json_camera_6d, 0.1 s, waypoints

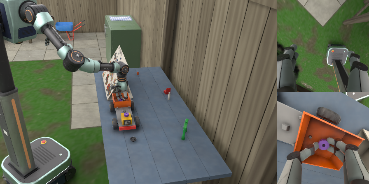R -111 51 1672, -4 86 51, -61 -42 67, 18, tips 0 -18 145, 12 18 146, -12 17 146. L -756 -405 2183, -4 86 51, 79 34 -51, 126, tips 0 75 145, 12 -74 147, -12 -74 147. Base. Camera 1778, 4 -86 -51
{"right": {"position": [-0.111, 0.051, 1.672], "rotation": [-0.790, 0.286, -0.542, -0.612, -0.423, 0.668], "gripper": 0.018, "thumb": [0.000, -0.018, 0.145], "index": [0.012, 0.018, 0.146], "middle": [-0.012, 0.017, 0.146]}, "left": {"position": [-0.756, -0.405, 2.183], "rotation": [0.607, -0.382, 0.697, 0.794, 0.336, -0.507], "gripper": 0.126, "thumb": [0.000, 0.075, 0.145], "index": [0.012, -0.074, 0.147], "middle": [-0.012, -0.074, 0.147]}, "base": [0.000, 0.000, 0.000]}

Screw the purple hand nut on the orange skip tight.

{"right": {"position": [-0.112, 0.052, 1.671], "rotation": [-0.990, 0.036, -0.134, -0.134, -0.509, 0.850], "gripper": 0.004, "thumb": [0.000, -0.004, 0.139], "index": [0.012, 0.007, 0.143], "middle": [-0.012, 0.009, 0.143]}, "left": {"position": [-0.755, -0.405, 2.184], "rotation": [0.607, -0.383, 0.696, 0.794, 0.335, -0.507], "gripper": 0.126, "thumb": [0.000, 0.075, 0.145], "index": [0.012, -0.074, 0.147], "middle": [-0.012, -0.074, 0.147]}, "base": [0.000, 0.000, 0.000]}
